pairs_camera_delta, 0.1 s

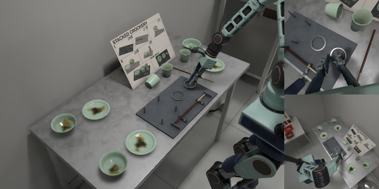R 275 -78 1488, -40 70 59, -8 -67 74, 20. Base. Camera 1041, -2 -73 -69

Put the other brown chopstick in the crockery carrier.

position x=+5 y=-23 z=+25 rotation rx=+0.7 ry=+6.8 rz=+5.8
